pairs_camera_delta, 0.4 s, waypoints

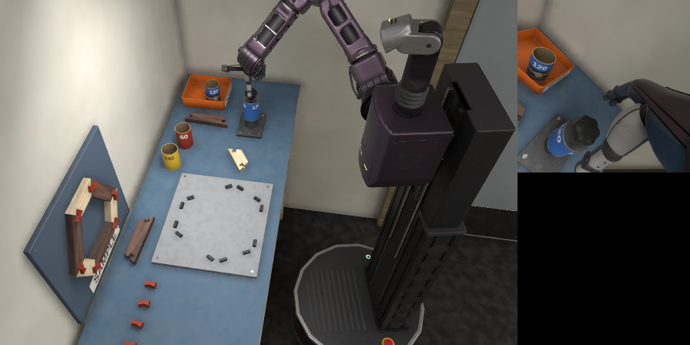R -25 -286 1520, 0 65 76, 9 -76 64, 81, tips 13 -10 103, 20 89 104, 5 90 106, -8 34 55, -18 33 50. Base. Camera 1165, 0 -64 -77

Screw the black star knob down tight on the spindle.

position x=+42 y=-34 z=-58 rotation rx=+0.2 ry=-10.5 rz=-12.1 thumb thumb_x=+0 thumb_y=+0 thumb_z=+0 index index_x=+0 index_y=+0 index_z=+0 middle middle_x=+0 middle_y=+0 middle_z=+0 ring ring_x=+0 ring_y=+1 ring_z=-1 little little_x=+0 little_y=+0 little_z=+0 | base forward=+0 left=+0 turn_left=+0.0
